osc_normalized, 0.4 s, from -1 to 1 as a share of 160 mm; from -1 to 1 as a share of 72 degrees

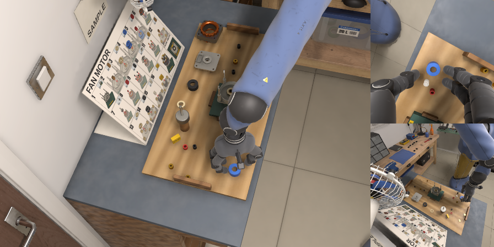R 623 -508 70, -1 0 -100, 96 -28 -1, 51, tips 0 -39 177, 15 34 178, -15 34 178. Base. Camera 863 11 1330, -11 -49 -87, -92 37 -10

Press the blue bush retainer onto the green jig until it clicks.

[0.008, 0.008, -0.041, -0.003, 0.003, 0.004, 0.50, 0.000, 0.040, -0.010, 0.000, -0.016, -0.007, 0.000, -0.017, -0.007, 0.000, 0.000, 0.000]
